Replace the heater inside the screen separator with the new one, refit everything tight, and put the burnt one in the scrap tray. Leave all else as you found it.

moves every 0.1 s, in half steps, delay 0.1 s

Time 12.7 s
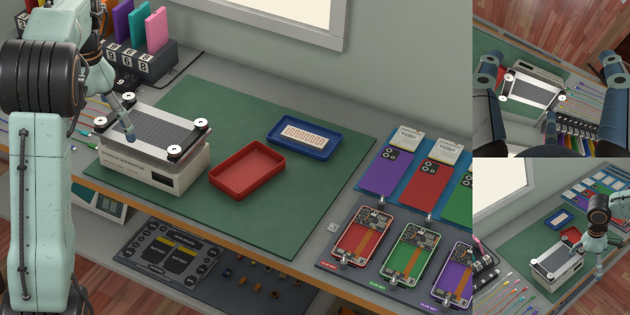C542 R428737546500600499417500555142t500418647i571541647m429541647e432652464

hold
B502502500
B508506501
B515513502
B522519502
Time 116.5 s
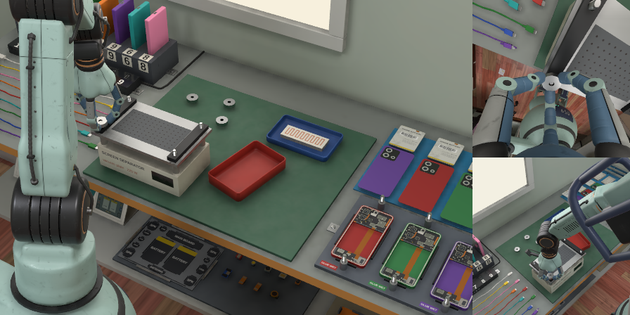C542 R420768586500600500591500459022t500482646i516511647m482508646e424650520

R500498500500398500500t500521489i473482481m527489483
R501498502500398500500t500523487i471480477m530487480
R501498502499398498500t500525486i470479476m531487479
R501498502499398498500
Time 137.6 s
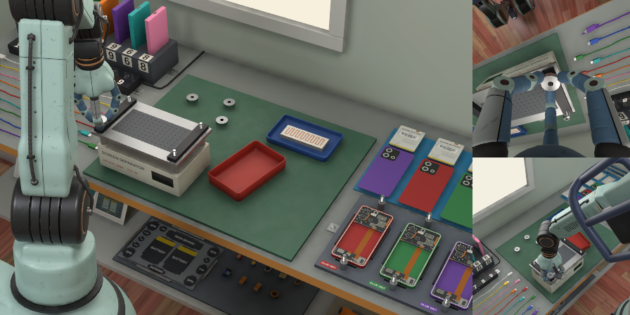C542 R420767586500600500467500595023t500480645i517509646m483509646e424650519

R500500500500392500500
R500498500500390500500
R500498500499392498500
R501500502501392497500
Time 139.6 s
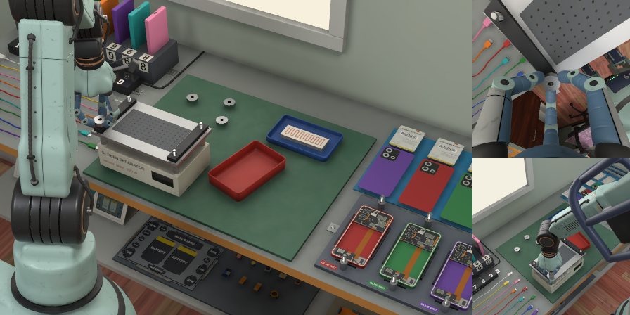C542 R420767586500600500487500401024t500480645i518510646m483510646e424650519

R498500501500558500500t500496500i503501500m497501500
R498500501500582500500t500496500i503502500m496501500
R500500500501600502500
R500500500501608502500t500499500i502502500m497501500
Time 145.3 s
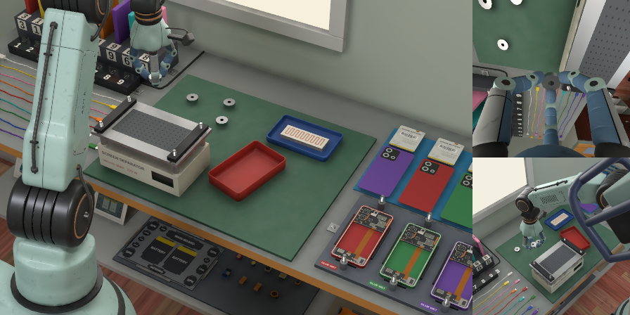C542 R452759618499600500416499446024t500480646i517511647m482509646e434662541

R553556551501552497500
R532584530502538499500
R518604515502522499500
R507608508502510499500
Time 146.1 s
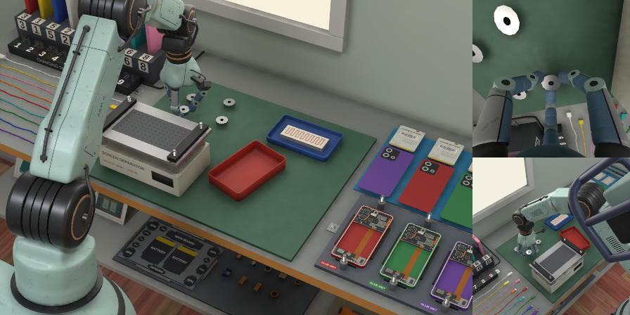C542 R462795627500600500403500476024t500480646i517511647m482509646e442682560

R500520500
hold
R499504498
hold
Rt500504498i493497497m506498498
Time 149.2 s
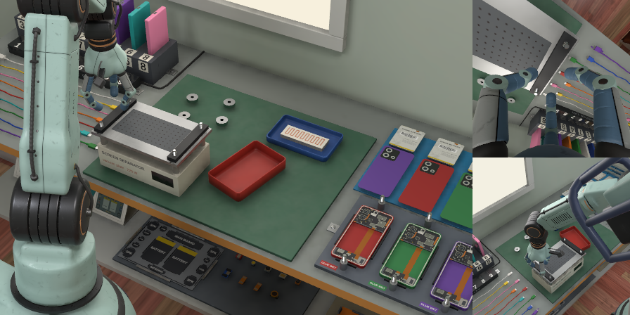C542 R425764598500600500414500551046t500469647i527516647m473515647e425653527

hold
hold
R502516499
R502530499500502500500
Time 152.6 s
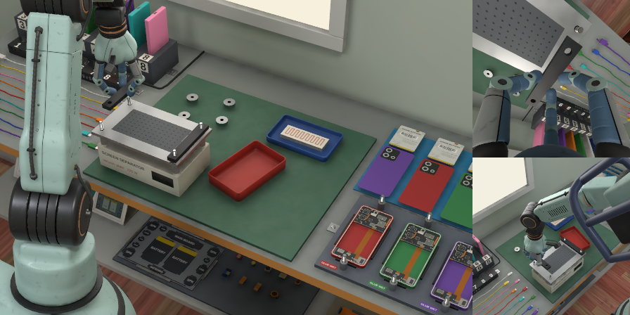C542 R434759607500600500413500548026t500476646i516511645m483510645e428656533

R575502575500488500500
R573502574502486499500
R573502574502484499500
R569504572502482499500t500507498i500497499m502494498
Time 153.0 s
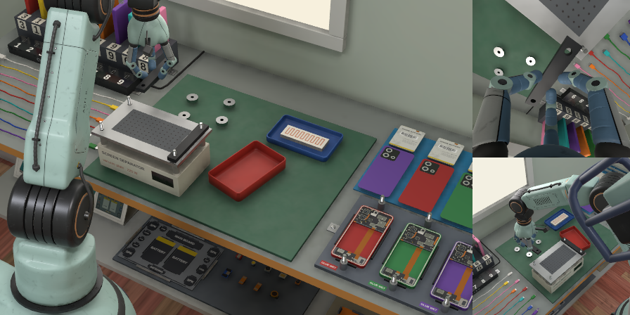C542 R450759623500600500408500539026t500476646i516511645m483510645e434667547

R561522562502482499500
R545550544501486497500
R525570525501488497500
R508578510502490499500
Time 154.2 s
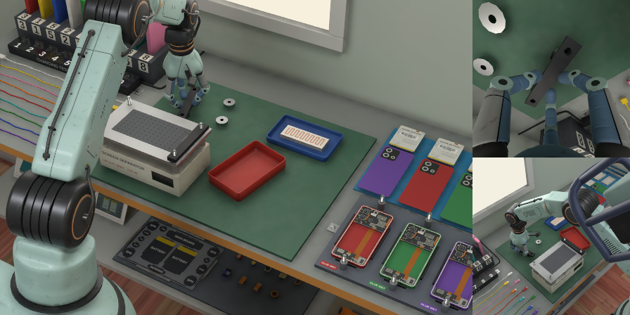C542 R463793636500600500403500522026t500476646i517511645m483509645e442688564

hold
hold
Rt500506498i501497499m502497499
Rt500502500i500499500m501499500
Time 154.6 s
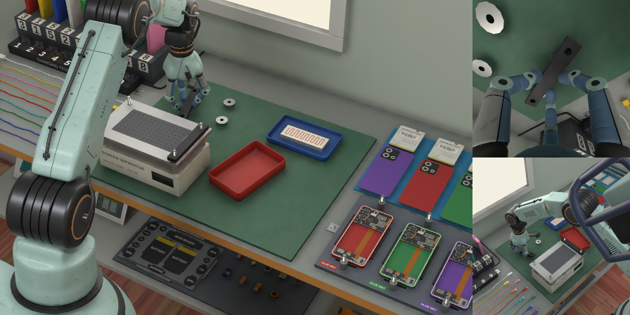C542 R463794636500600500403500522026t500476646i517511645m483509645e442688564

Rt500499500i501501500m499500500
Rt500497500i503502500m497501500
Rt500495500i505502500m495502500
Rt500493500i508504501m491504501
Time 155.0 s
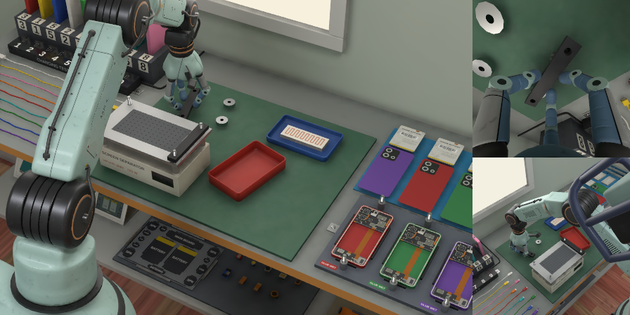C542 R463794636500600500403500522032t500473647i519512645m481511645e442688564

Rt500495500i507503501m493504501
Rt500498500
R500496500i503501501m498502501
R499482498
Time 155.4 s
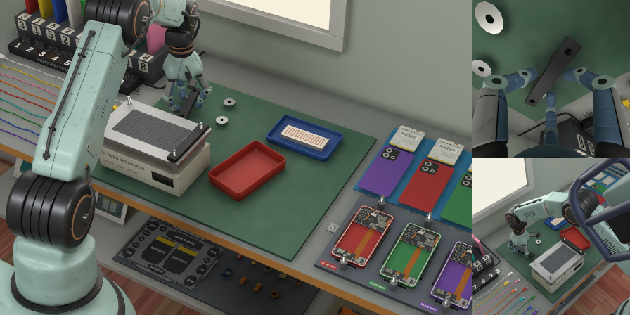C542 R463793636500600500403500522045t500469647i526515646m474514646e442688564

R500462496
R502436483
R502414467500504500500
R504402452500508500500
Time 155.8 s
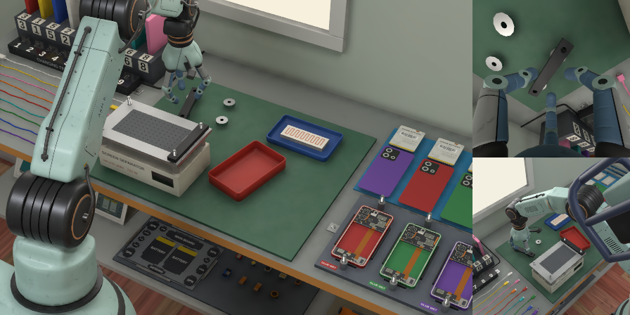C542 R463781632500600500403500524046t500469647i526515647m473515647e441680558

R506400440500512500500
R507422421498516501500
R506444403498518501500
R507470391498522501500
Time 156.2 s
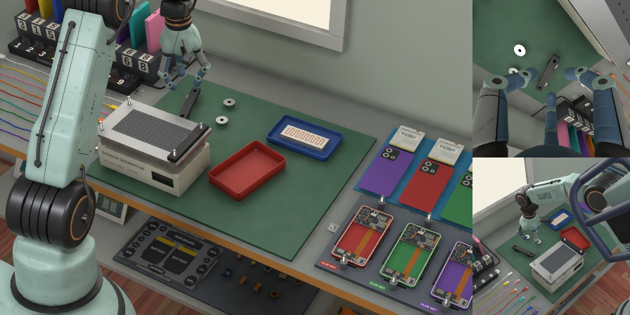C542 R464763615500600501406500534046t500469647i526515647m473515647e438664541

R508494390498522501500
R509506392498520501500
R509506392498516501500
R509504395497512499500
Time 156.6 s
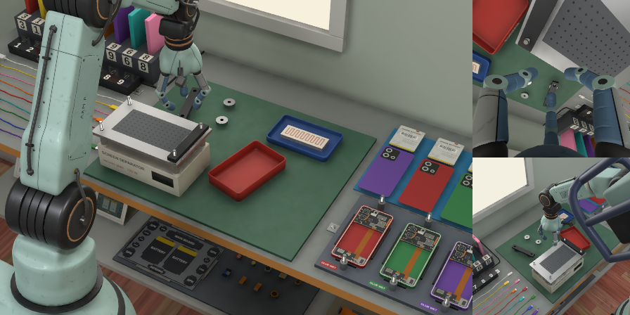C542 R466763591500600501412499548046t500469647i526515647m473515647e435654525

R505504401497508499500
R505504426
R505504451
R503502476
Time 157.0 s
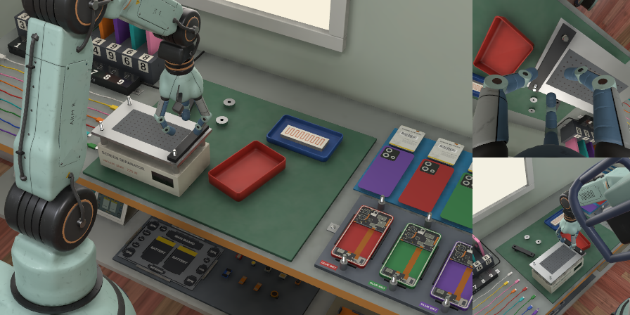C542 R467764574500600500414500551046t500469647i526515647m473515647e432650515

hold
hold
hold
R500516500
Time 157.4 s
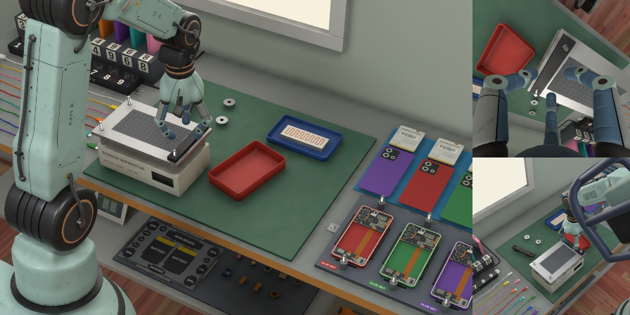C542 R467764573500600500414500551046t500469647i526515647m473515647e431649514

R500530500
R500534500
R500528500
R500516500
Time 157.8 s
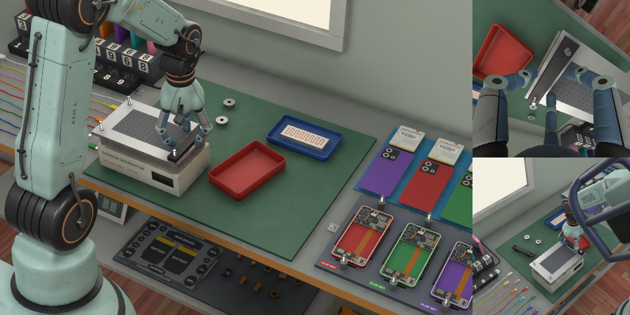C542 R467771573500600499414500551046t500469647i526515647m473515647e434651518

hold
hold
Rt500512500i490494500m510494500
Rt500504499i496498499m504498499
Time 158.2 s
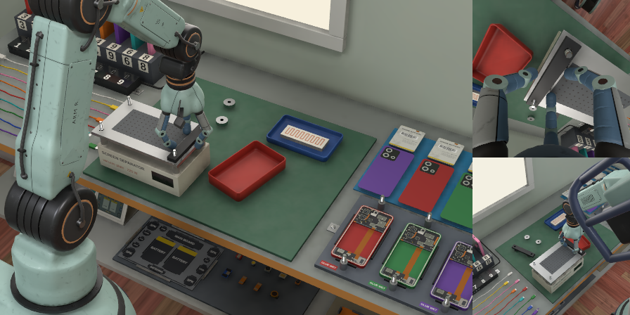C542 R467771573500600500414500551043t500471647i526515647m474515647e434651518

Rt500507498i491495497m509495497
Rt500507497i491495496m509495496
hold
Ri495496499
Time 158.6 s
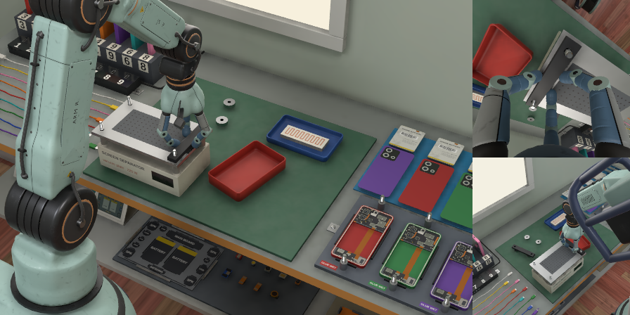C542 R467771573500600500414500551026t500477646i517511644m483511644e434651518

Rm503496499
Rt500506498i499496499
Rm501496499
Rm501495499
hold
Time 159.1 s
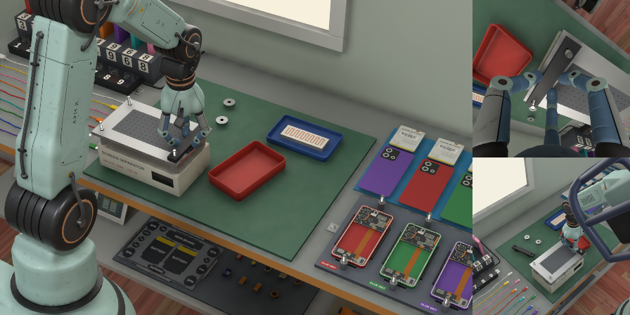C542 R467771573500600500414500551025t500477646i516511645m484511645e434651518

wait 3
Ri499495499m501495499
hold
R500492500
R500480500
R502468499
R502458499
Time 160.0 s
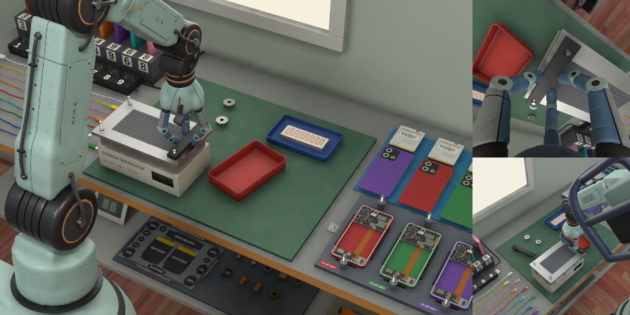C542 R467767573500600500414500551025t500476646i516510645m484510645e432650516

R504458507t500508497i500495499m500495499
R506464519t500506498i497497498m504497498
R513476541500498500500
R519490565500496500500
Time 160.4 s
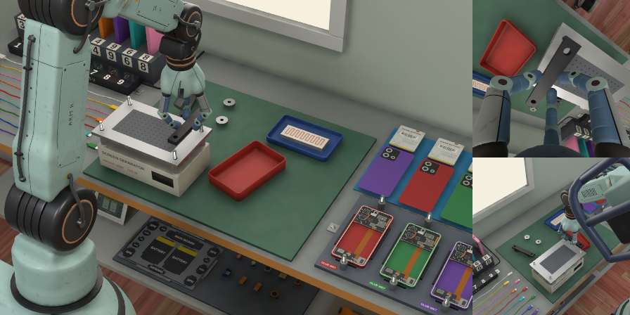C542 R469759577500600500414500551025t500476646i516510644m484511645e432650515

R526498581500494500500
R529502591500492500500
R531502599502490499500
R531502599502490499500
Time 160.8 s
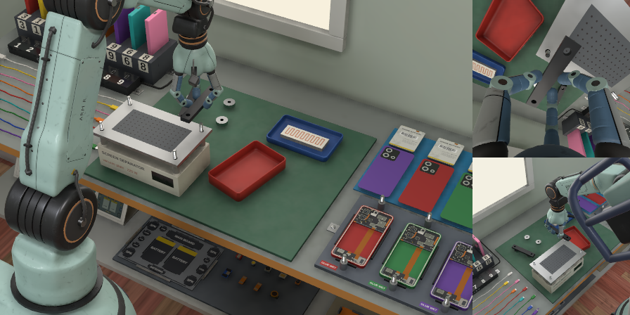C542 R475759597500600499411500545025t500476646i516510644m485511645e439657530

R532502596502488499500
R531500599502486499500
R531504597502486499500
R529508591502486499500i498497499m502496499
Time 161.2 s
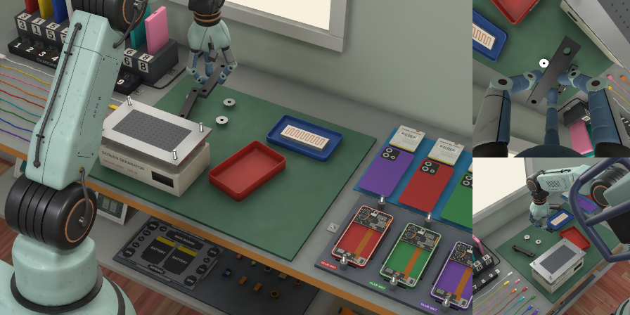C542 R482759619500600499407500536025t500476646i516510644m485511644e446670546

R524526573502488499500
R515554549502490499500
R507572526502490499500
R503576510502492499500
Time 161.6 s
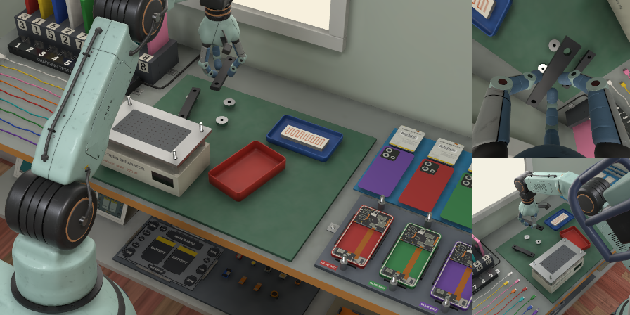C542 R486770631500600499404500528025t500476646i516511644m485511645e450682556

R501578502503494501500
R502578499
R501572497500498500500
R499560498
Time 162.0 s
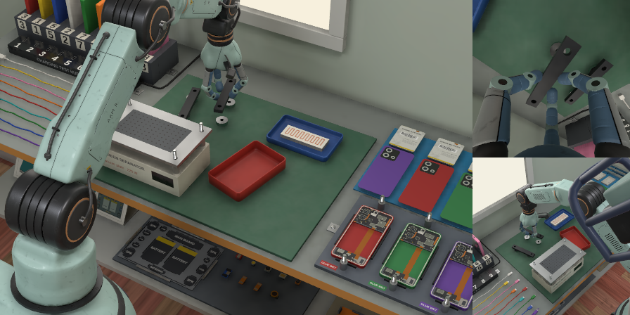C542 R486787631500600500403500525025t500476646i516511644m485511645e452689560

R497544499
R500528500
R500514500
hold
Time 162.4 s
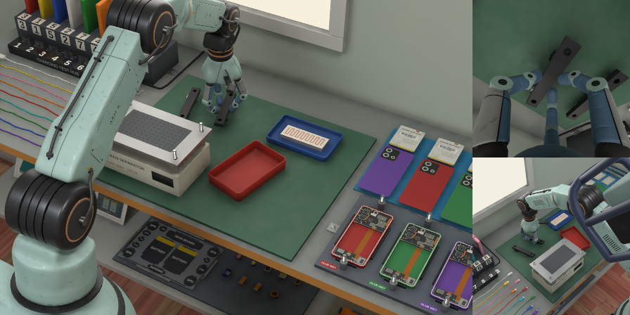C542 R486794631500600500403500525025t500476646i516511644m485511645e453692562

Ri498496499m501495498
hold
hold
Rt500503499i499498500m501498500
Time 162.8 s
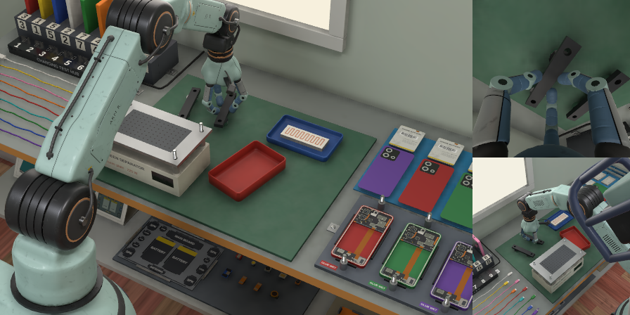C542 R486794631500600500403500525025t500476646i515510644m484510644e453692562

Rt500501500i501500500m501500500
Rt500498500i502501500m498501500
Rt500496500i504502500m496502500
Rt500493500i508504501m491504501
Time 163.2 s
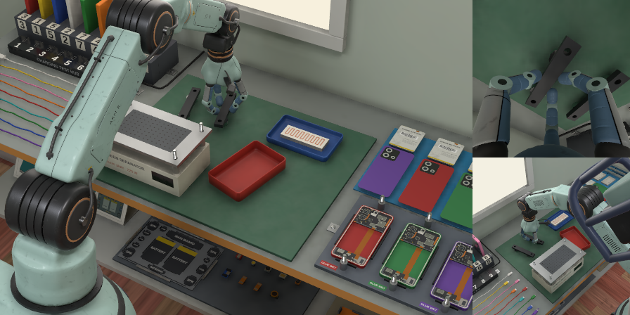C542 R486794631500600500403500525029t500474646i517512645m483511645e453692562

Rt500494500i509504501m491504501
Rt500497500i507503501m493503501
Ri504501501
R500492500m498501501
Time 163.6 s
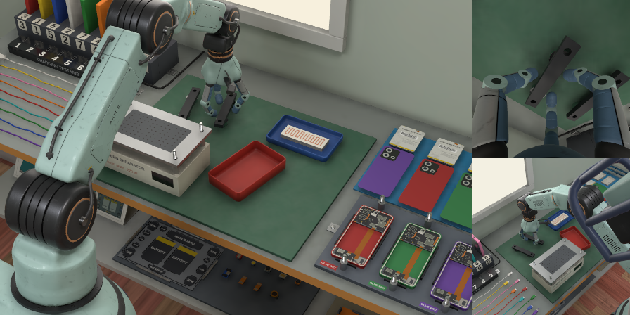C542 R486794631500600500403500525044t500469647i525515646m475515646e453692562

R500480500i501500501
R500464500
R500450500
R500448500
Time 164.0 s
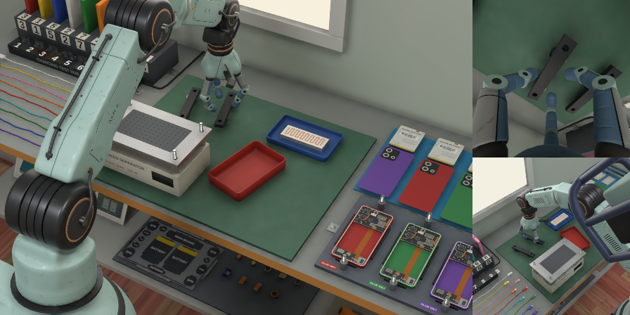C542 R486786631500600500403500525046t500469647i526515647m473516647e452688560

R500458500
R500474500
hold
hold
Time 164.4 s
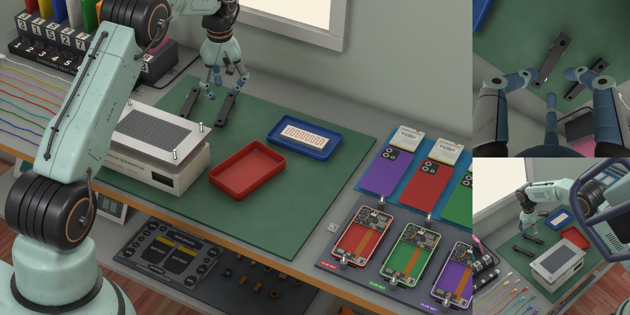C542 R486780631500600500403500525046t500469646i526515647m473516647e451686558

hold
Rt500496501i504502501m496502501
Rt500476503i521512503m479512503
Rt500448497i546527497m454526497
Rt500434485i560534485m440534485
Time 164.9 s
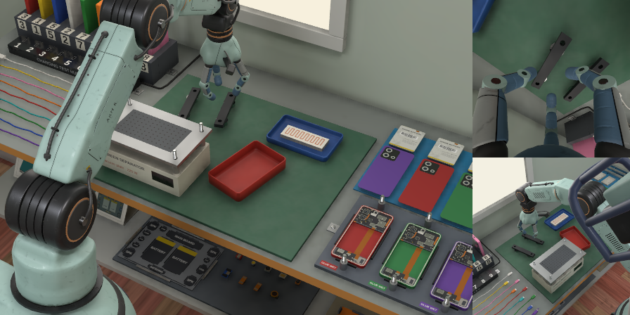C542 R486780631500600500403500525070t500456649i537521649m463522649e451686558

Rt500446479i551529479m449529479
Rt500470482i530517481
Rt500487490
Rt500493494
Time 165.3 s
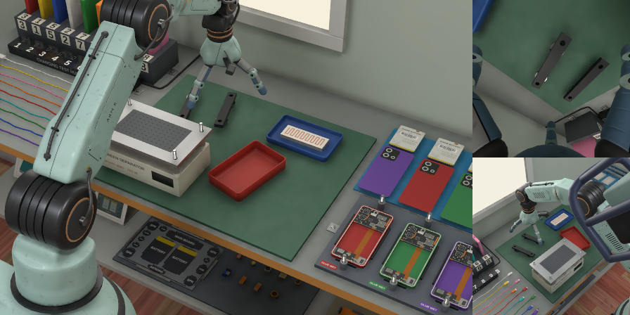C542 R486780631500600500403500525142t500400635i593553631m407554631e451686558

Rt500492493m499501498
Rt500498497
R500498500t500503502i496498503m503498502
R500486500t500512510i489494508m511493508
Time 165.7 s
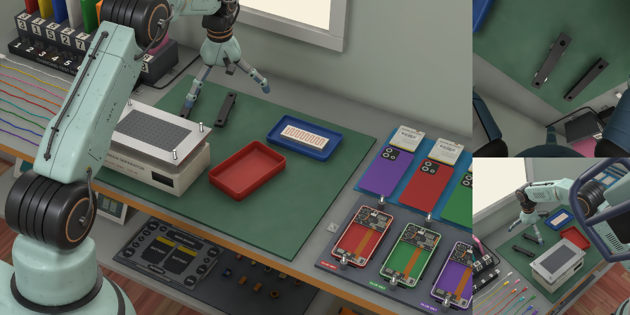C542 R486780631500600500403500525142t500391627i594554630m405555629e451686558

R499470498500502500500m511493508
R490450482499506498500t500507505i496498502m506497504
R480436463497508495500t500504503i497498502m503499502
R467430443494510489500t500503502i496497503m504498503
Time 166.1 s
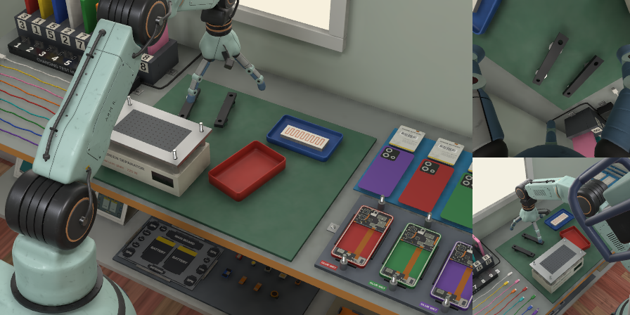C542 R484772628501600499404501528142t500402636i585549636m415549636e448678554

R457430430491514484500t500502502i498499502m502499502
R450442418489516481500
R447462411488518479500
R444484405488518479500
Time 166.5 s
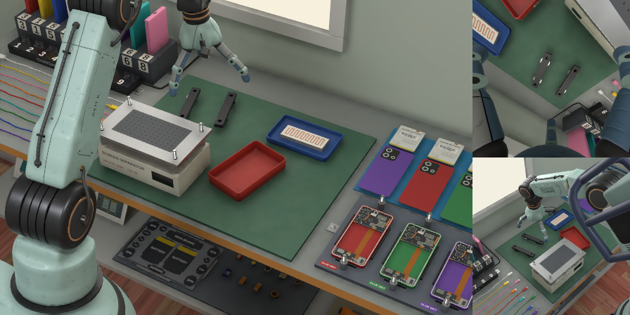C542 R475759611514599493409515538142t500404638i583548638m417548638e437662539

R443500404488516479500
R442506402489514481500
R446506406492510486500
R456512424495506491500
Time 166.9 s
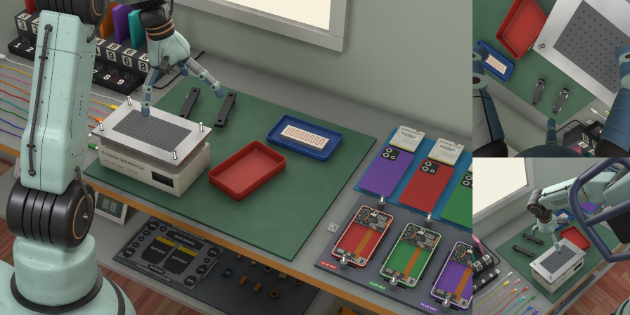C542 R463758590527595485417531546142t500404638i583548638m417548638e429653526

R467522440497504495500
R482530467
R492534489498502501500
R499526498
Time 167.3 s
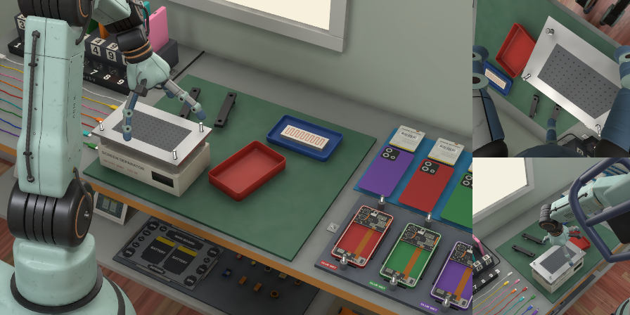C542 R457763579531594483419535548142t500404638i583548638m417548638e428652523

hold
hold
hold
R502510499
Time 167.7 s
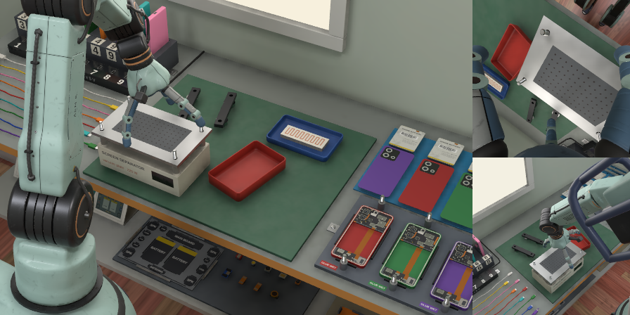C542 R457765579530594482420535548142t500404638i583548638m417548638e428652524

R503522496
R504528498
R502530499
R500530500
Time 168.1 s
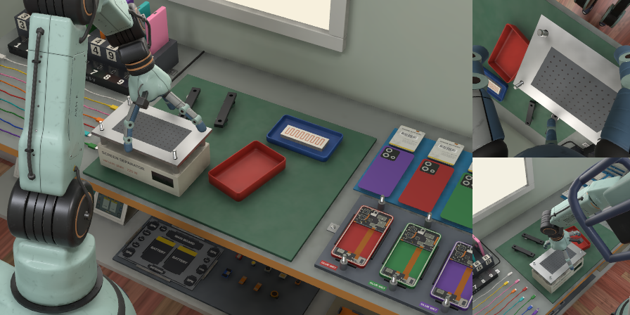C542 R458770579530594482420535548142t500404638i583548638m417548638e429654527

R499526498
R500514500
R500504500
hold
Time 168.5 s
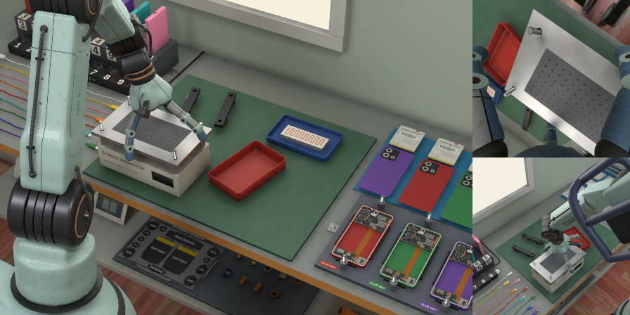C542 R458775578530594482420535548142t500404638i583548638m417548638e429655529

hold
Rt500507505i494496505m507496505
Rt500513508i489493508m512493508
Rt500513508i489493508m512493508
Rt500511504i500500499m500500499
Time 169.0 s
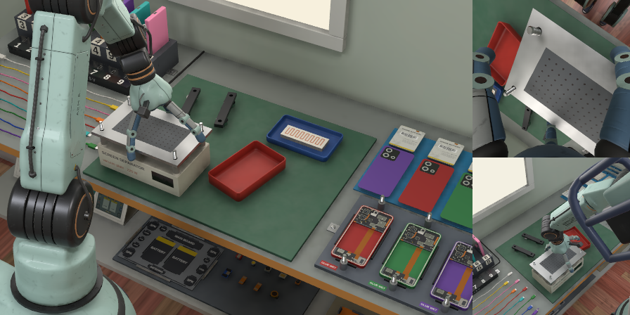C542 R458774579530594482419535548142t500415645i580545642m420545641e429655529

Rt500508502i500501499m499501499
Rt500506500i500502499
Rt500503500
hold
hold
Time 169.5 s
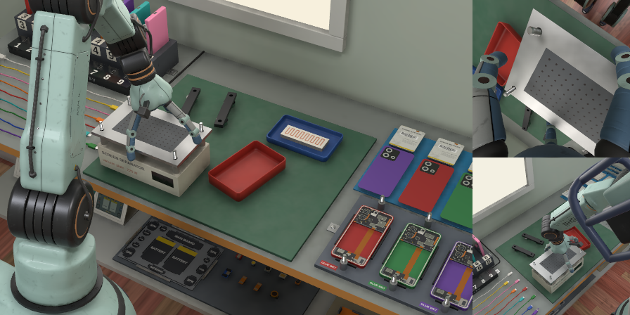C542 R458774578530594482419535548142t500423646i581546640m418546640e429655529

hold
Rt500499499
Rt500498500i486492507m514493507
Rt500514504i467482511m533482511
Rt500531505i448471509m552471509
Rt500535503i443469505m557469505
Rt500525500
Ri445477503m555477503
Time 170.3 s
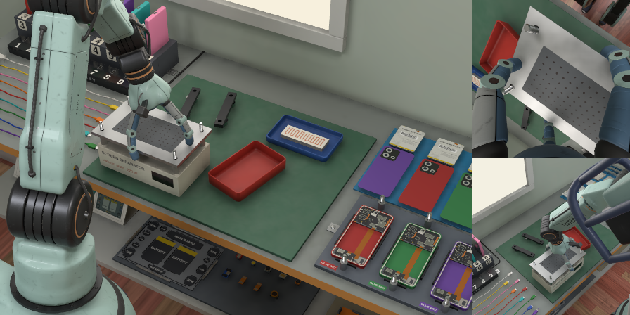C542 R457774579530594482419535548127t500450651i575533644m425533644e429655530

Rm555479503
Rt500508500i445479503
R504502498
R500502500
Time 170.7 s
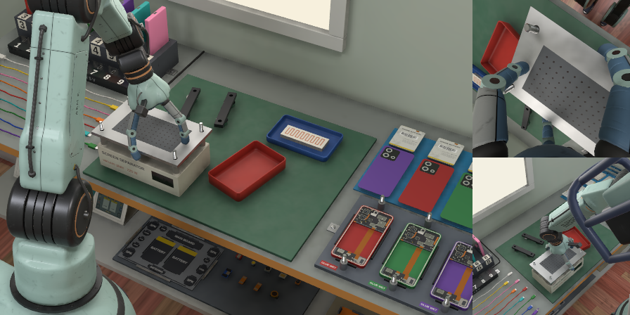C542 R457774579531593482420536548123t500454651i575532644m425532644e429655530

R498500501
R496500502
R495500503t500507499
R495500503i444483502
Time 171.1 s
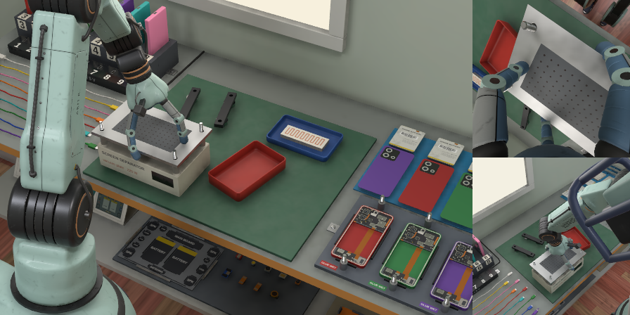C542 R456774580531593481420536548121t500453652i575527645m425527644e429655531

hold
Rm556486502
hold
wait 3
R496498502
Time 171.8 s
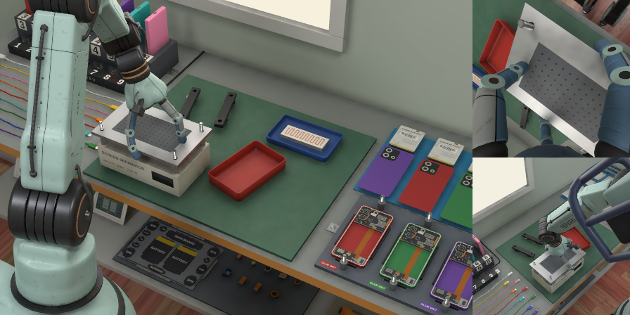C542 R455775580531593481420537548120t500454651i575524645m425525645e429655531

hold
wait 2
Rt500497498i466491506m534491506
Rt500498496
hold
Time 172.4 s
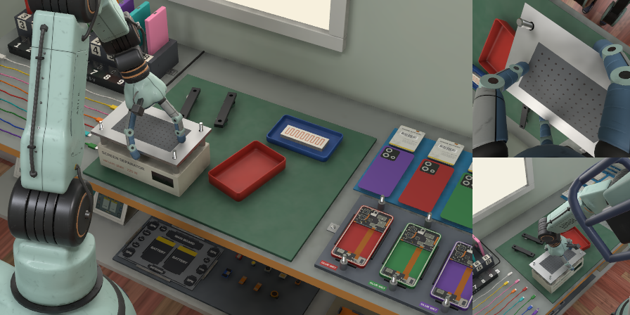C542 R455775580531593482420536548121t500453649i575524645m425524644e429656531

Ri466492506m534492506
Rt500500499
Ri475495506m525494506
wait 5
R500496500
hold
hold
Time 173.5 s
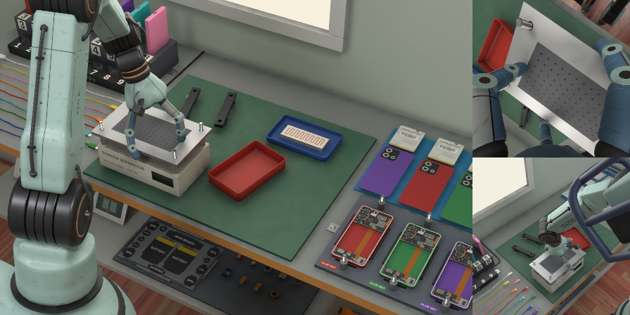C542 R455775580530594482420535548121t500453647i576524645m424524644e429655531

R499496498
hold
R500496500
R499496503
R499494503
R499490503
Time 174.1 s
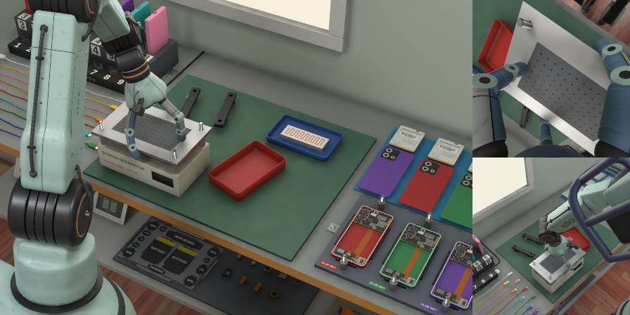C542 R455774580530594482420535548121t500453647i576524645m424524644e429655530

R498488501501500502500
R500484500
R500482500
R498482501502500504500
